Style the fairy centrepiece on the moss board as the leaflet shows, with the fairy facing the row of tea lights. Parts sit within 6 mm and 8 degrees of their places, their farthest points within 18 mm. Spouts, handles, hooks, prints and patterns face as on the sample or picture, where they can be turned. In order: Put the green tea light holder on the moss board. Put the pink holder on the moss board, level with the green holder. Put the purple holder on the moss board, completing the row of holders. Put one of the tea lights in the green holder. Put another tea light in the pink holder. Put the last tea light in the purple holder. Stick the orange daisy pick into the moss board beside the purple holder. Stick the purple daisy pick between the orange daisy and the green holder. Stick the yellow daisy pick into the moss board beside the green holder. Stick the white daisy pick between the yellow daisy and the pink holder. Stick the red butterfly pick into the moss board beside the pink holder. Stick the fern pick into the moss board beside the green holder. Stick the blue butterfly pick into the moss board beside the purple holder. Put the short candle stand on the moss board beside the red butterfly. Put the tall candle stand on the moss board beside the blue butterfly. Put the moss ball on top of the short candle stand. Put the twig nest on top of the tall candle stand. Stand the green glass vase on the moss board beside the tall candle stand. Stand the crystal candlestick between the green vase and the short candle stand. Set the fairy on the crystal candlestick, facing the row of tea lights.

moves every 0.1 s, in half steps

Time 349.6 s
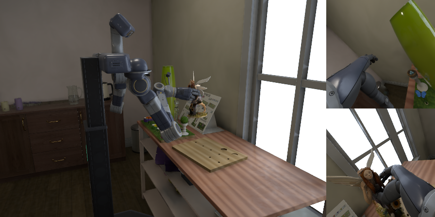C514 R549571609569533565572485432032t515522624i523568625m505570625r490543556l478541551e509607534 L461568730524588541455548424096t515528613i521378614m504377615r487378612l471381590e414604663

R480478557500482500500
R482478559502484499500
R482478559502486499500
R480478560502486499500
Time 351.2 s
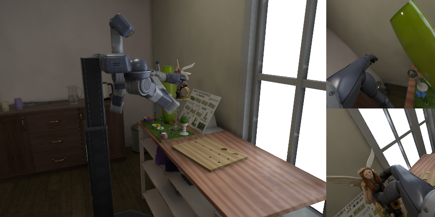C514 R531555665557533575582485444032t515522624i523568625m505570625r490543556l478541551e508580579 L461568730524588541455548424096t515528613i521378614m504377615r487378612l471381590e414604663

R472482556e471458544
R473488550e469466538
R478496541e472474529
R485504526
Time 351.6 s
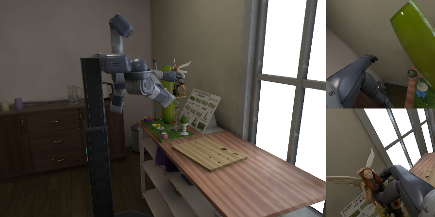C514 R526553677557533575582485444032t515522624i523568625m505570625r490543556l478541551e502573588 L461567730524588541455548424096t515528613i521378614m504377615r487378612l471381590e414604663

R491508514
R495508504
R498504497
R498502497
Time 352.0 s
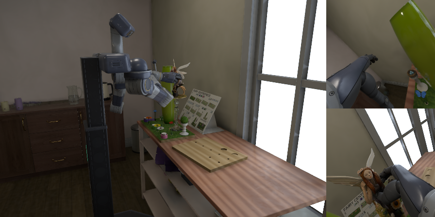C514 R525556678557533575582485445032t515522624i523568625m505570625r490543556l478541551e500572589 L461567729524588541455548424096t515528613i521378614m504377615r487378612l471381590e414604663

hold
hold
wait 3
R498496494
hold
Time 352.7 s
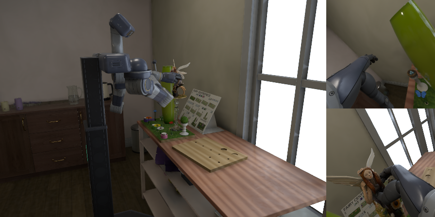C514 R525556678557533575582485445032t515522624i523568625m505570625r490543556l478541551e500572588 L461567730524588541455548424096t515528613i521378614m504377615r487378612l471381590e414604663

R498496494
hold
hold
R500502497500500497500
R502510496498498494500
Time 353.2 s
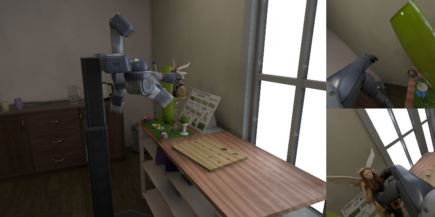C514 R525556678557533575582484445032t515522624i523568625m505570625r490543556l478541551e500573588 L461567730524588541455548424096t515528613i521378614m504377615r487378612l471381590e414604663

R502514496
R499514496
R498514497
R498514497
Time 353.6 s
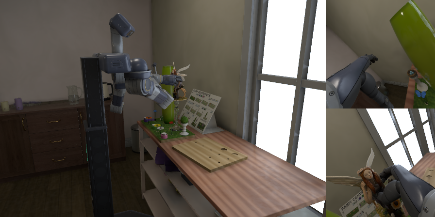C514 R525560678557533575582482446032t515522624i523568625m505570625r490543556l478541551e501575587 L461567730524588541455548424096t515528613i521378614m504377615r487378612l471381590e414604663

R498510497m501479492
R499506496
R499502496
Rt505542482m498480492
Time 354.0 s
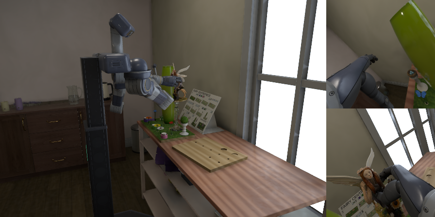C514 R525562678557532576582483446033t516522624i524568625m508570625r490543556l478541551e501576587 L461567729524588541455548424096t515528613i521378614m504377615r487378612l471381590e414604663

hold
hold
Rt504541483
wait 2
R498500497t502522494i498489497m500489497
